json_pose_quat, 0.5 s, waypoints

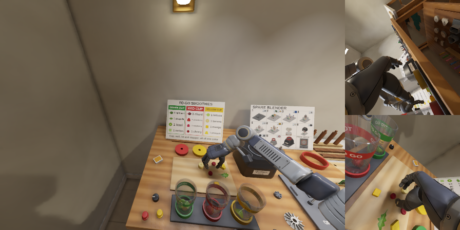R 528 -164 84, -1 0 -100, 1 100 0, 36, tips 15 22 124, 24 73 125, 7 72 125, -10 40 66, -21 39 59. L 281 -256 66, 98 1 -18, -1 100 0, 96, tips 15 12 123, 21 -106 124, 4 -106 125, -13 -107 122, -27 -102 104. Base. Camera 124 6 614, 86 8 -50, 9 -100 0
{"right": {"position": [0.528, -0.164, 0.084], "rotation": [0.004, -0.005, -1.000, 0.002], "gripper": 0.036, "thumb": [0.015, 0.022, 0.124], "index": [0.024, 0.073, 0.125], "middle": [0.007, 0.072, 0.125], "ring": [-0.010, 0.040, 0.066], "little": [-0.021, 0.039, 0.059]}, "left": {"position": [0.281, -0.256, 0.066], "rotation": [0.642, -0.003, 0.767, 0.004], "gripper": 0.096, "thumb": [0.015, 0.012, 0.123], "index": [0.021, -0.106, 0.124], "middle": [0.004, -0.106, 0.125], "ring": [-0.013, -0.107, 0.122], "little": [-0.027, -0.102, 0.104]}, "base": [0.000, 0.000, 0.000]}

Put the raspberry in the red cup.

{"right": {"position": [0.529, -0.164, 0.060], "rotation": [0.001, -0.001, -1.000, 0.001], "index": [0.024, 0.072, 0.125], "little": [-0.021, 0.039, 0.060]}, "left": {"position": [0.280, -0.256, 0.066], "little": [-0.028, -0.104, 0.102]}}
